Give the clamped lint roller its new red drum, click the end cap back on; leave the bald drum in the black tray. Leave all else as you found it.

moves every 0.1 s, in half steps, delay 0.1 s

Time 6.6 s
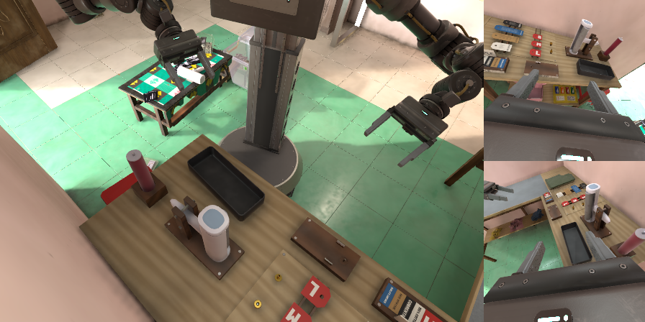C554 R477614392548548427416500445079e385596463 L586626350424542451443490581080e665618435

R501504398520532496500 L423482419492506500500
R501508389521532498500 L420486414
R504510388521530500500 L422490413497500497500e449496390
R508508387521528500500 L422494413498498493500e433506391
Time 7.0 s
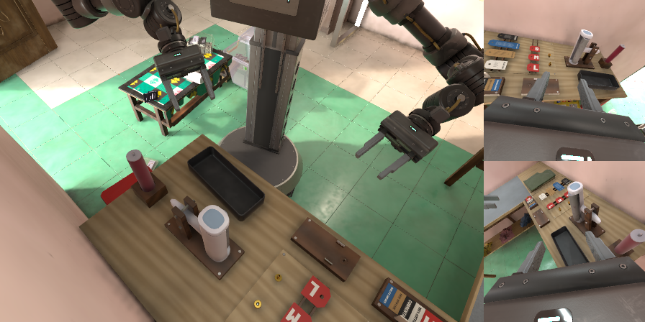C554 R477616372534557425407508464079e396588444 L571624334423541452445494583056e659615415

R512510387518524502500 L422500413501496490500e421508391
R514510387518518503500 L424506409504494489500e411504395
R516514390515512505500 L428512408509490486500e404500399
R520512389513508506500 L428514408509488484500
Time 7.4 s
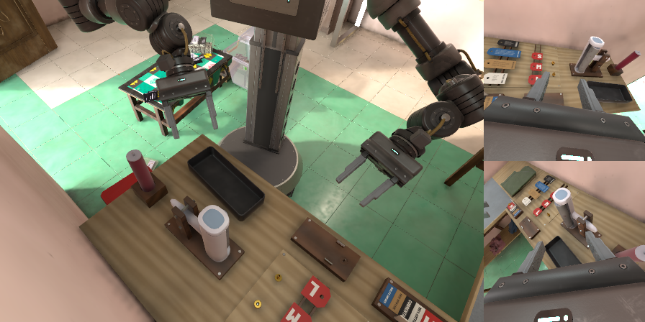C554 R480618350524567429403510477079e411583429 L557625317428548450441496581056e643616395

R526516391510502507500 L430520409512484481500
R529516394507494511500 L432524410513482479500
R532516397505488512500 L436526411516480476500
R532516405502484513500 L442528417516482476500
